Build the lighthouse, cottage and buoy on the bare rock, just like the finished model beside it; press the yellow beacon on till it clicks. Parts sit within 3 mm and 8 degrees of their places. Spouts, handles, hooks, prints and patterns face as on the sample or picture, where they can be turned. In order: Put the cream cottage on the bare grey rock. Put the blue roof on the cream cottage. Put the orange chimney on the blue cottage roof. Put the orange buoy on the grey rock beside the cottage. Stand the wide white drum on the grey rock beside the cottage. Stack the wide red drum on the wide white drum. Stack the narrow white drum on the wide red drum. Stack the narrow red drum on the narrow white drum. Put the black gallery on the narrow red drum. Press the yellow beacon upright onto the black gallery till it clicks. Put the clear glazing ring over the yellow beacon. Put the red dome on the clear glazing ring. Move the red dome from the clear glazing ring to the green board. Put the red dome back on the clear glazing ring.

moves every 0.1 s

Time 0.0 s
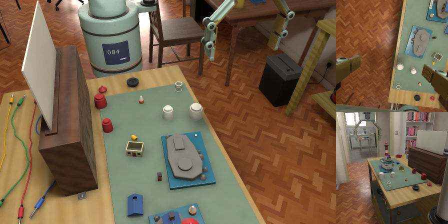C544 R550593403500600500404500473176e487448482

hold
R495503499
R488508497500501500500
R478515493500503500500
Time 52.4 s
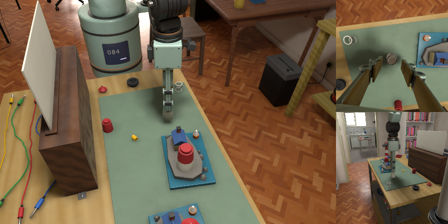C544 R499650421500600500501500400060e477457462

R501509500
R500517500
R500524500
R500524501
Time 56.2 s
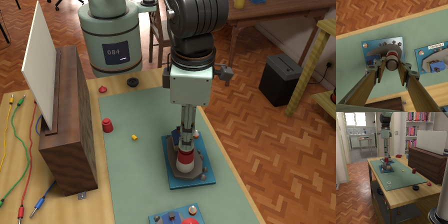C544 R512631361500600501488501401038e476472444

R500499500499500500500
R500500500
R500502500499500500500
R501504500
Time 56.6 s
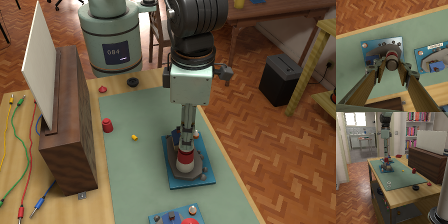C544 R512631361500600500488500401038e476471445

R500505500499500500500
R500505500
R500505500
R500505500
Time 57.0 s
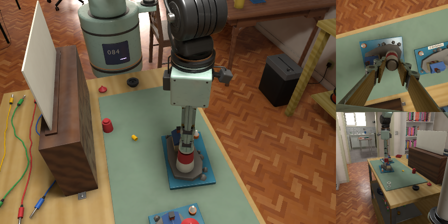C544 R512633361500600499488499401038e476472444

R500505500
R500505500
hold
hold
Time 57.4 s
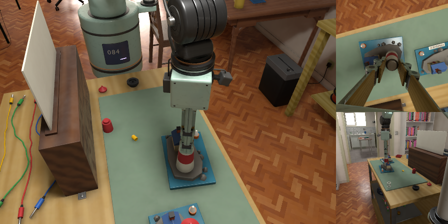C544 R512635361500600499488499401038e477473444

R500501500500500499513
hold
R500501500500500500500
R500500500
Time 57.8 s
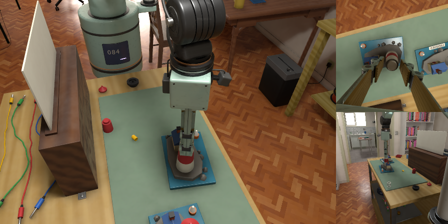C544 R512635361501600499488499401051e476473444

hold
hold
hold
R500490500
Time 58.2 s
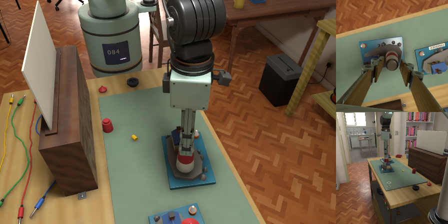C544 R512635361501600499488499401052e476473444

R498480501
R488474509500499501500
R476477518500497501503
R465486526500495502500
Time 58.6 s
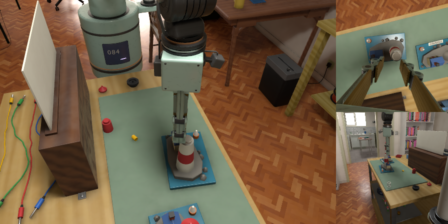C544 R507626365500600498490498401051e473465449

R458496530500493504500
R456506532500492505500
R456508532500492506500
R456509532501492506500
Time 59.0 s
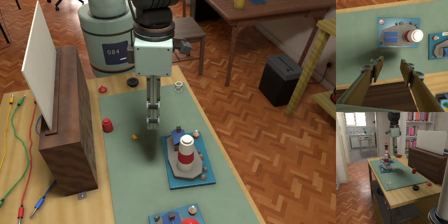C544 R487627379495600496502496400054e465457457

R457509532501492506500
R456511532501492507500
R457511532501492507500
R457514531502492507500
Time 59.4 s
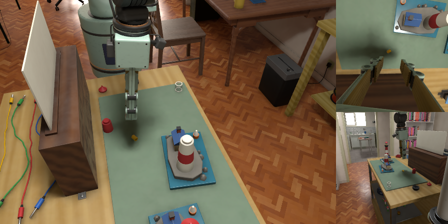C544 R469632393488599495515496401054e459452462

R457517531502492506500
R461520528501492506500
R464523525501493506500
R472526519502495505500
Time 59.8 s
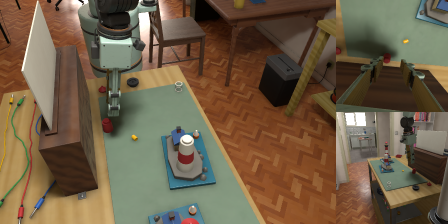C544 R453640404483598494526498403054e454451461

R481527513501497504500
R490523507501499503500
R496516502
R499509500
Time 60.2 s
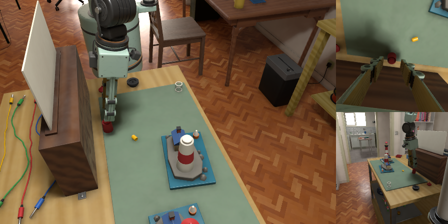C544 R449648407480598494527500404055e455456454

hold
hold
hold
R498509499
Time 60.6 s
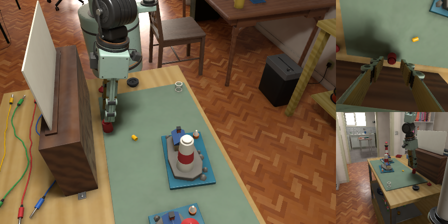C544 R449649407480598494527500404054e455457454

R496518499
R494525499
R495524499
R496520499
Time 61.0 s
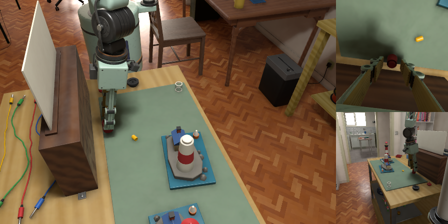C544 R447659406480598495527501404054e455463446

R497515499
R499507500
hold
hold
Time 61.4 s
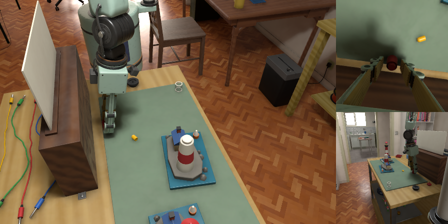C544 R446662406480598495527500404054e455466443

R500499500500500500476
R500500500
hold
hold
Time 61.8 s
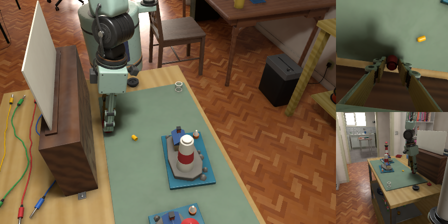C544 R446662406480598495527500404034e455466443

hold
hold
hold
R500500500500500500497
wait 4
R501490499
R504478497
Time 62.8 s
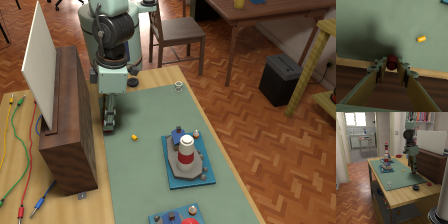C544 R446661406480598495527500404032e455465444

R514468490
R526466482500501500500
R536467476500502500500
R540470474500503500500
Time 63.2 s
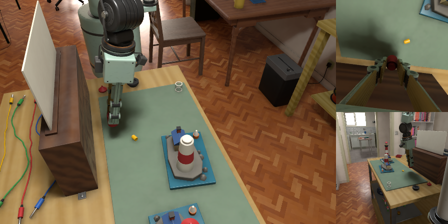C544 R456647400480598495526500403032e458458453

R542473472500503500500
R543475470500503499500
R543475470500503499500
R543476471
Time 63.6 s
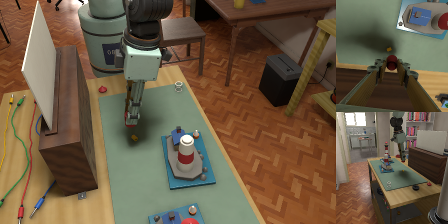C544 R473636388479598496521501402032e466458456

R544475471499502500500
R543475471499503500500
R543476471499503499500
R543477470499502499500
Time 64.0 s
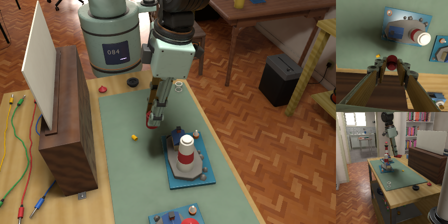C544 R489626378479598497518501402032e474460456

R543478470499502499500
R541482472499502499500
R536490475499502499500
R530498479
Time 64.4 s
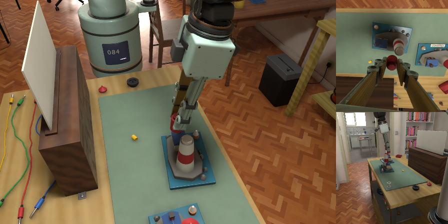C544 R507617366479598498515501401032e482467452

R518509486
R507513494
R502510498
hold
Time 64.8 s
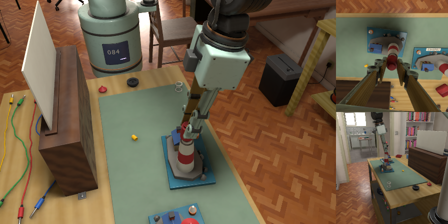C544 R513621361479598498514501401032e485471449

R500500500
hold
hold
R500502500
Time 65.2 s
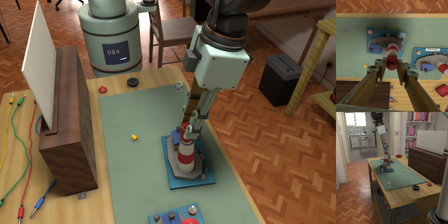C544 R513621361480598497514500401032e485471449

R500504500
R500506500
R500505500499500501500
R500505500
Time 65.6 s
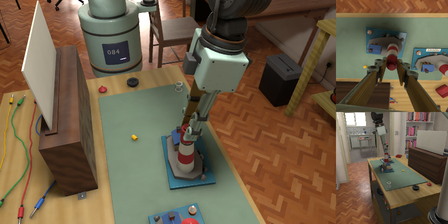C544 R513623361479598497514500401032e485472449

R500505501500500500500
R500505500
R500504500
R500503500
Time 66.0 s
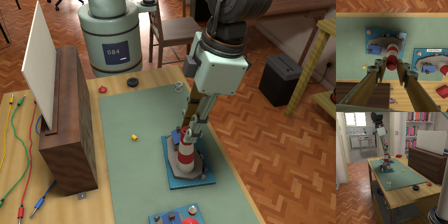C544 R513625361479598497514500401032e486473448

hold
R500501500
hold
R500501500500500500513
hold
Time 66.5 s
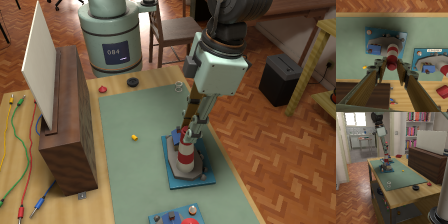C544 R513625361479598497514500401039e486473448

hold
hold
hold
hold
R500490500
